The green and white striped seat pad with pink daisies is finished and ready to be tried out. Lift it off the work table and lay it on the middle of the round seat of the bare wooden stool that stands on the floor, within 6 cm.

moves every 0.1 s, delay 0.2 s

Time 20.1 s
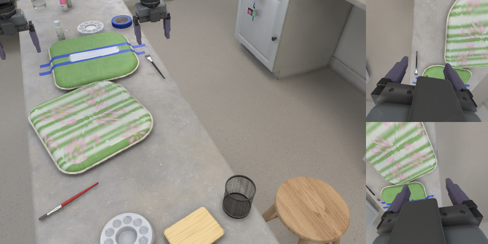C544 R370636468500600500407500463094e325593546 L473643502500600500407500463094e439591586

hold
B501502498
B504508492
B509516485
B513524477
B517530470
B521537463
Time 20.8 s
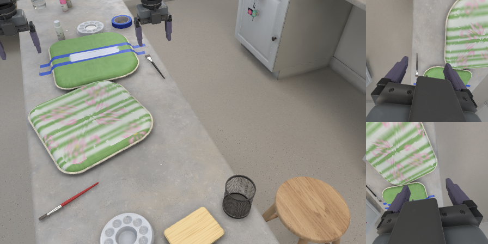C544 R372636467500600500405500467094e330593547 L476644496500600500405500467094e446591582

B524543458
B528547453
B530551449
B532554445
B534557443
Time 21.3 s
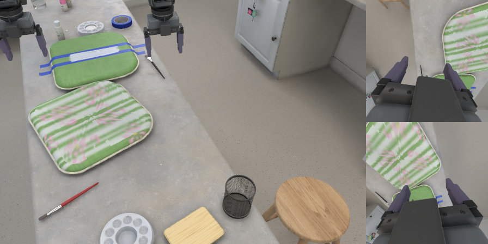C544 R378636463500600500401500484094e350593549 L485644474500600500401500484094e470591564

B535558441
B535558441
B534557442
B533556444
B532553447
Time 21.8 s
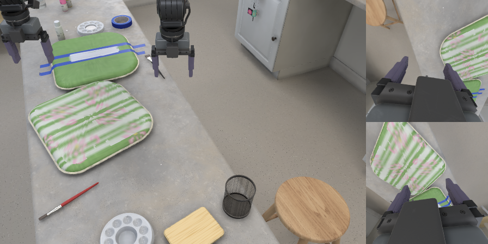C544 R385636457500600500400500507094e377593546 L492643443500600500400500506094e497591533

B529549450
B526545454
B523540460
B520534466
B516528473
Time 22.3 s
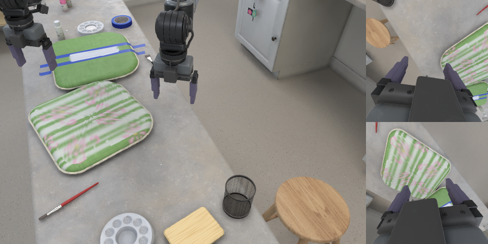C544 R389636450500600500403500525094e398593539 L492643417500600500403500525094e514591504

B511520480
B506513487
B503505494
hold
hold
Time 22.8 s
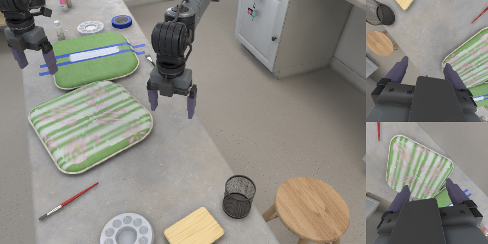C544 R390636447500600500405500532094e406593536 L490643407500600500405500532094e519591493

hold
hold
hold
hold
hold
hold
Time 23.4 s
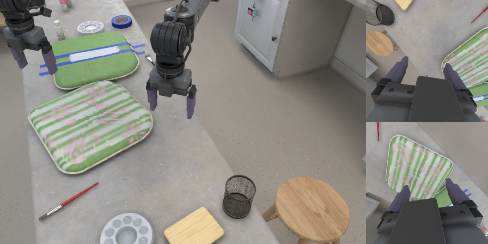C544 R390636447500600500405500532094e405593536 L490643407500600500405500532094e519591493

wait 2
R502489495495500501500 L487506519500496501500e496504516
R504478491491500503500 L475512538500492502500e497507531
R504475492490500504500 L471515547500491502500e502506535
R505475490489500503500 L471514544499491502500
R506474488489500503500 L471514542499490502500
R505474489489500503500 L471515543500490503500
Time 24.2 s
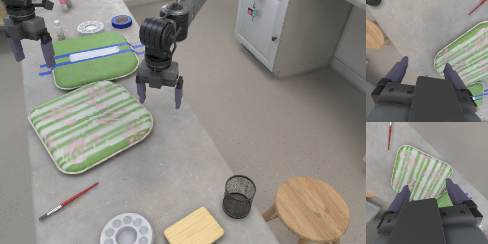C544 R392625443495599485405500531094e404593539 L478649425497600499402498519094e519594507

R504474489489500503500 L471516544500490503500
R504474489490500504500 L471517543500489503500
R505474489490500504500 L472517542500488503500
R505473489489500503500 L472518542499487503500
R505474490489500503500 L472520542499486503500
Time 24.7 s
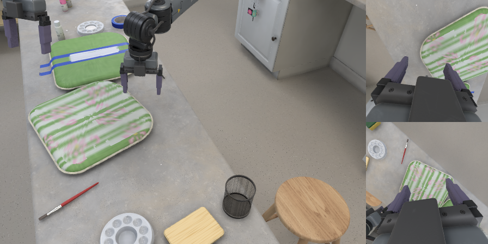C544 R395610437488593465405499532094e398593540 L463658450493600497400493497094e525594520

R504474489489500503500 L473522541500485504500
R504473489489500503500 L474522537500483504500
R505473489489500503500 L476523534499482504500
R505473490489500504500 L481524528499482504500
R505473490489500504500 L485524522499482505500e489498514
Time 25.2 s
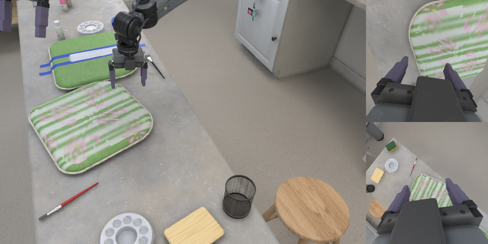C544 R397595431482583447405500532094e387590539 L448671471488599493407486467094e525594527

R504473490490499503500 L489523514499482505500
R505475490490499503500 L494521508499484504500
R503485494 L498512504500490502500
R500495498498500500500
hold
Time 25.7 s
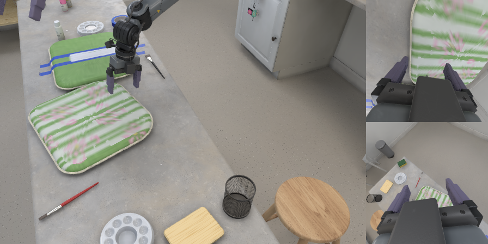C544 R399582426477571433405499532094e373584534 L443682479483598488422479441094e519592533

hold
hold
hold
L500521500
L501540500
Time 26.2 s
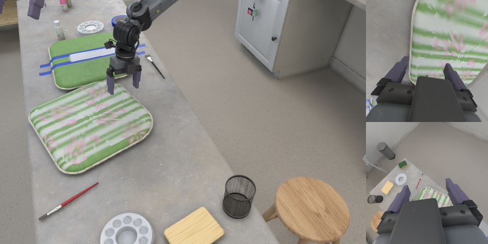C544 R399582426478571433405500532094e373584534 L443682479484598488422479441094e519592534

L500538501
L500527500
L501518500
L500510500500500500475
L502508501500500500500
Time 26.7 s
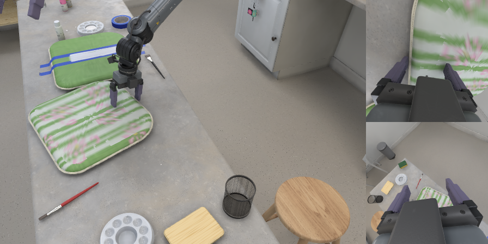C544 R400582426478571433405500531094e373584534 L443698479483598487422479441094e512592529

L502508501501500499460
L502508501501500498460
L502509501501500499460
L503509502501500499460
L506509504502500497490
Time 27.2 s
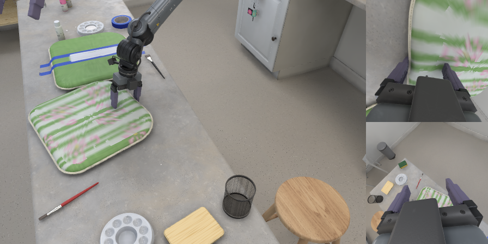C544 R399582426478571433405500531094e373584534 L442699478481597486422476442073e511592529

L507509506502500497490
L506508504502500497490
L506508504503500497490
L506508504503500497490
L506508504502500497490
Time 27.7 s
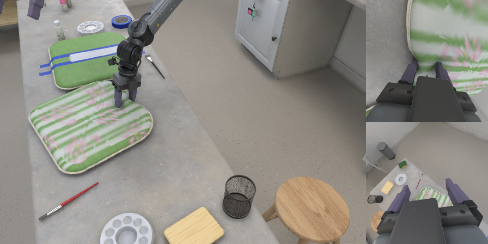C544 R399582426478571433405500531094e373584534 L442699478481597486422476442045e511592529

L505508504502500497490
L506508504502500497490
L506508504502500497490
L507509505502500497490
L507509505502500497490
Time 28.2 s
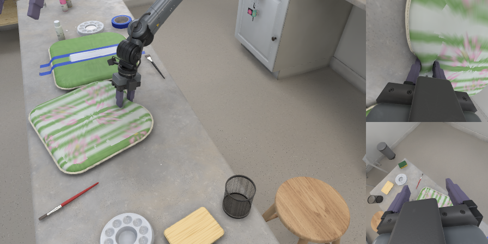C544 R399582426478571433405500531094e373584534 L442699478481597485422476442033e511592529

L507509505503500497490
L507504505502500498490
L506489504498500503490
L504472502494500508490e527499523
L500458499491500511490e533496528
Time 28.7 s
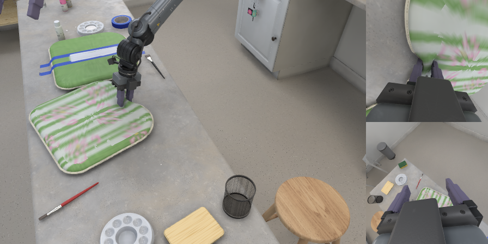C544 R399582426478571433405500532094e373584534 L442697478478596484423473442024e514592532

L496450497489500513490e532493529
L495449498489500515490e530491527
L497456498490500513490e525492521
R500501500 L499476498494499507490
hold
